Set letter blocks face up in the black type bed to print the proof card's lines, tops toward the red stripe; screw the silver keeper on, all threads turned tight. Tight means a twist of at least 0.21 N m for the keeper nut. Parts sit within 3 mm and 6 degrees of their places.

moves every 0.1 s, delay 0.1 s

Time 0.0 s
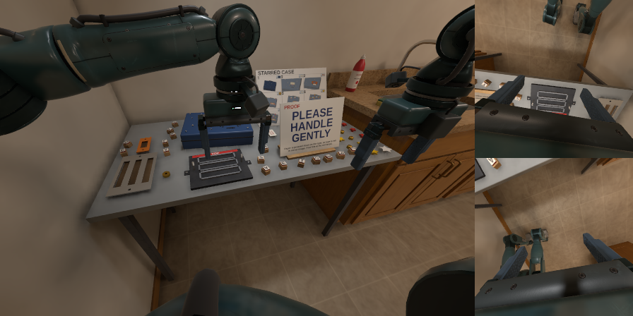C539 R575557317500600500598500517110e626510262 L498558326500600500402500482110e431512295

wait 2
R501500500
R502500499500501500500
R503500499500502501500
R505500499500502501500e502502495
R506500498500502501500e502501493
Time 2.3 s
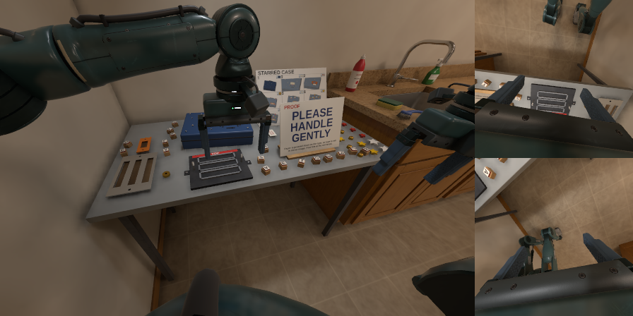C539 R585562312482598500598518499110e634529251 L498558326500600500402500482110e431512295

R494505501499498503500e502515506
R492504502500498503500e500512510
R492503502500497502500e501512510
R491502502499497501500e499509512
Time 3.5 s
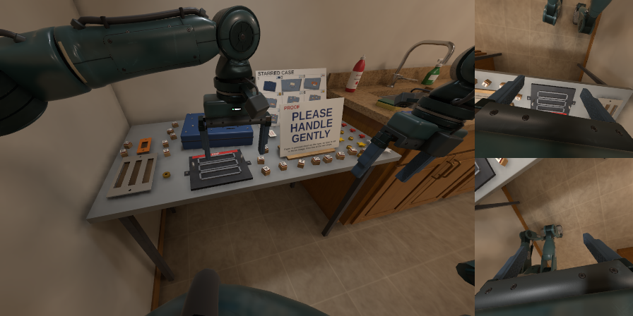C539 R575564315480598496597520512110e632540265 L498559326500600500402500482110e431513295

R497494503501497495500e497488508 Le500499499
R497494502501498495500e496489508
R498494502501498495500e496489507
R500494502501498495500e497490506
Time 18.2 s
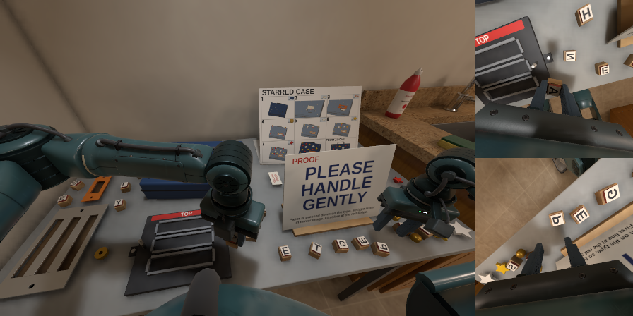C539 R597605307500600500404500527043e634553241 L495595297500600501598500482027e419539297

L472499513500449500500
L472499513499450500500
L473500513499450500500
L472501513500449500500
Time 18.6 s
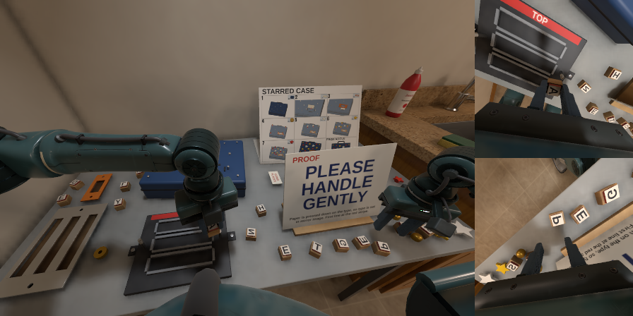C539 R597604307500600500404500527043e634553241 L484594302500600500588500547027e410537293

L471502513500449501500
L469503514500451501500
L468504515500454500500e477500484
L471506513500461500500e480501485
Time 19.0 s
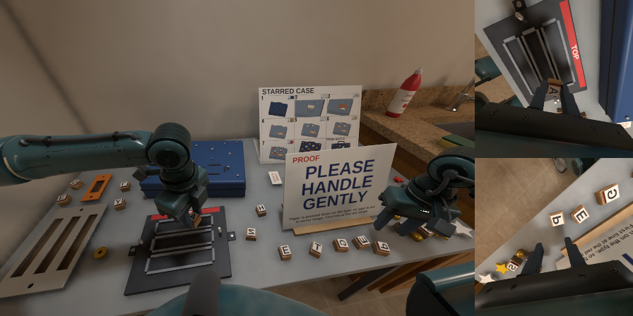C539 R597604307499600500404500527043e634553241 L469595309500600500523500597027e397538285

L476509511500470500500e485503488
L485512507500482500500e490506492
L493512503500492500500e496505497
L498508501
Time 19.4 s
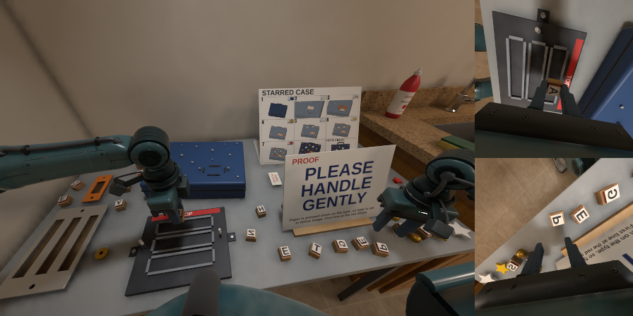C539 R597605307500600500404500527043e634553241 L461600312500600500485500599027e392541281

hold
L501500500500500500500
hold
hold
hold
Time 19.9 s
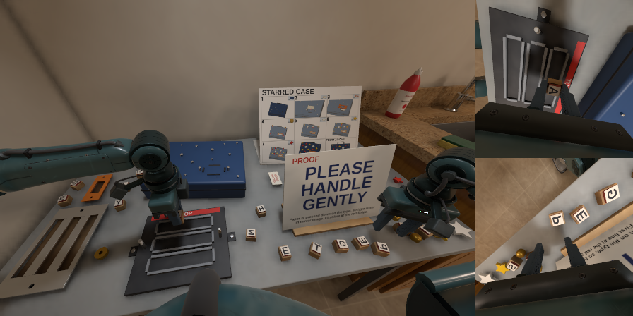C539 R597605307500600500404500527043e634553241 L460601312500600500483500599027e392541281

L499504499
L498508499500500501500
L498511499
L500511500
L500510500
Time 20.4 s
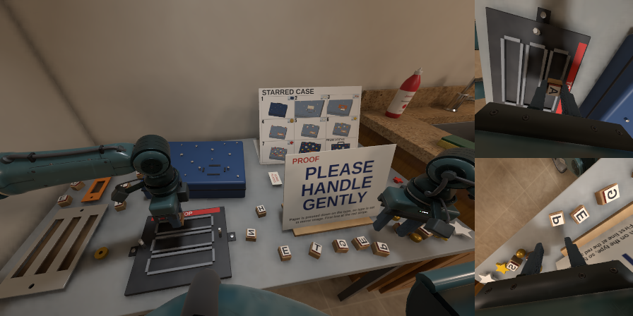C539 R597605307500600500404500527043e634553241 L460605312499600500483500599027e392543281

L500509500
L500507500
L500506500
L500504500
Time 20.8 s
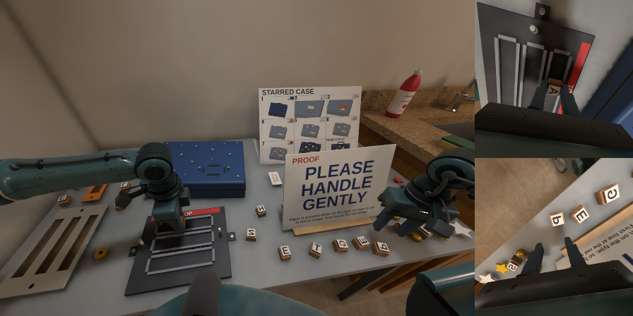C539 R597605307500600500404500527043e634553241 L460608312499600500483500599027e392545281

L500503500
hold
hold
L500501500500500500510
